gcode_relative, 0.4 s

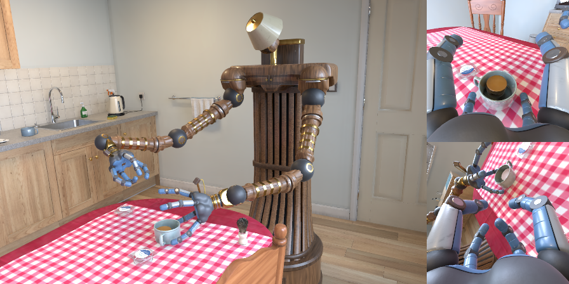R 875 -340 182, 15 85 -51, -18 -48 -86, 27, tips 0 -43 179, 46 0 179, 0 4 159, -46 0 179. L 982 -88 101, 64 -74 -20, -44 -57 70, 195, tips 0 111 179, 105 0 180, 0 -104 180, -106 0 180. Camera 1954 706 689, -84 -50 -23, -50 86 -4

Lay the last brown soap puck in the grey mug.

T1 G91 G1 X0.0 Y0.2 Z0.1 A0.0 B0.0 C0.0 S119.8
T1 M100 (thumb) 0.0 -22.3 0.1
T1 M100 (index) 22.2 0.0 0.2
T1 M100 (middle) 0.0 29.2 1.6
T1 M100 (ring) -22.4 0.0 0.1
T2 G91 G1 X-39.6 Y45.7 Z46.4 A0.0 B0.0 C0.0 S195.4
T2 M100 (index) 3.3 0.0 -0.6
T2 M100 (middle) 0.0 -3.5 -0.6
T2 M100 (ring) -1.0 0.0 -0.1
